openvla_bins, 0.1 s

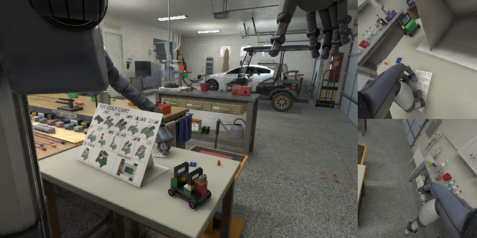R 218 -124 381, -1 97 25, 92 -9 39, 96, tips 15 -12 123, 21 106 124, 4 106 125, -13 107 122, -28 104 102. L -86 182 1103, -1 97 25, -53 -22 82, 15, tips 17 -25 107, 18 -67 108, 6 -44 63, -10 -41 57, -22 -41 52. Base. Camera 458, 1 -97 -25

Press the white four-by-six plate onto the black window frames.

128 128 128 128 128 128 255 128 128 128 128 128 128 128 128 128 128 128 128 128 128 128 128 127 128 128 128 128 2 128 128 128 128 129 128 128 128 128 128 128 128 128 128 128 128 128 128
